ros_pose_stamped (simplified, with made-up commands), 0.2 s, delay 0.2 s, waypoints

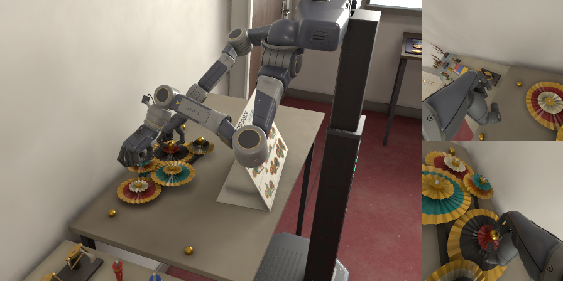R 526 112 848, -1 -1 -100, 78 63 -1, 19, tips 17 23 107, 17 71 108, 7 43 66, -10 41 59, -21 40 53. L 443 480 1003, -1 0 -100, -54 -84 1, 19, tips 16 -23 107, 17 -71 108, 6 -43 74, -10 -40 66, -21 -39 59. Base. Camera -201 1402 1735, 34 -79 -50, -92 -40 0
right_pose: {position: {x: 0.5261, y: 0.1116, z: 0.8483}, orientation: {x: -0.432, y: -0.902, z: 0.005, w: 0.001}}
right_gripper: {position: 0.0190}
right_thumb: {thumb_x: 0.0167, thumb_y: 0.0233, thumb_z: 0.1065}
right_index: {index_x: 0.0170, index_y: 0.0711, index_z: 0.1081}
right_middle: {middle_x: 0.0066, middle_y: 0.0434, middle_z: 0.0664}
right_ring: {ring_x: -0.0100, ring_y: 0.0412, ring_z: 0.0592}
right_little: {little_x: -0.0215, little_y: 0.0399, little_z: 0.0533}
left_pose: {position: {x: 0.4435, y: 0.4804, z: 1.0030}, orientation: {x: 0.959, y: -0.282, z: -0.003, w: 0.002}}
left_gripper: {position: 0.0192}
left_thumb: {thumb_x: 0.0162, thumb_y: -0.0228, thumb_z: 0.1066}
left_index: {index_x: 0.0167, index_y: -0.0708, index_z: 0.1082}
left_middle: {middle_x: 0.0063, middle_y: -0.0431, middle_z: 0.0740}
left_ring: {ring_x: -0.0099, ring_y: -0.0403, ring_z: 0.0658}
left_little: {little_x: -0.0215, little_y: -0.0387, little_z: 0.0595}
base: {forward: 0.0000, left: 0.0000, turn_left: 0.000}

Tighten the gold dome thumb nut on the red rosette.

right_pose: {position: {x: 0.5285, y: 0.1131, z: 0.8488}, orientation: {x: -0.262, y: -0.965, z: 0.003, w: 0.002}}
right_gripper: {position: 0.0186}
right_thumb: {thumb_x: 0.0169, thumb_y: 0.0241, thumb_z: 0.1067}
right_index: {index_x: 0.0171, index_y: 0.0701, index_z: 0.1081}
right_middle: {middle_x: 0.0066, middle_y: 0.0434, middle_z: 0.0691}
right_ring: {ring_x: -0.0102, ring_y: 0.0413, ring_z: 0.0598}
right_little: {little_x: -0.0219, little_y: 0.0406, little_z: 0.0548}
left_pose: {position: {x: 0.4434, y: 0.4808, z: 1.0032}, orientation: {x: 0.959, y: -0.282, z: -0.003, w: 0.001}}
left_gripper: {position: 0.0198}
left_thumb: {thumb_x: 0.0163, thumb_y: -0.0228, thumb_z: 0.1066}
left_index: {index_x: 0.0166, index_y: -0.0715, index_z: 0.1081}
left_middle: {middle_x: 0.0063, middle_y: -0.0436, middle_z: 0.0734}
left_ring: {ring_x: -0.0099, ring_y: -0.0404, ring_z: 0.0658}
left_little: {little_x: -0.0208, little_y: -0.0389, little_z: 0.0586}
base: {forward: 0.0000, left: 0.0003, turn_left: 0.000}
